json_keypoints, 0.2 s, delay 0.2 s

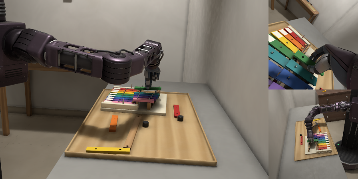R 494 -377 81, 0 0 -100, 89 45 0, 18, tips 13 24 104, 21 54 106, 6 54 105, -9 34 50, -18 35 43. Base. Camera -532 -981 401, 80 53 -27, 56 -83 4
{"arm": {"points": [493.6, -377.2, 201.2, 476.6, -385.1, 81.2, 510.4, -368.2, 81.2], "thumb": [12.7, 23.8, 104.5], "index": [20.7, 53.8, 105.7], "middle": [5.8, 54.3, 105.5], "ring": [-8.7, 33.6, 50.0], "little": [-18.2, 34.5, 42.9]}, "base": [0.0, 0.0, 0.000]}

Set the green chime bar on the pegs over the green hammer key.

{"arm": {"points": [494.4, -383.3, 198.0, 482.9, -383.8, 78.1, 503.5, -374.2, 78.2], "thumb": [13.6, 34.3, 101.9], "index": [19.8, 48.5, 104.4], "middle": [5.4, 50.0, 104.3], "ring": [-8.8, 33.5, 50.1], "little": [-17.9, 34.6, 42.7]}, "base": [-0.1, 0.0, 0.000]}
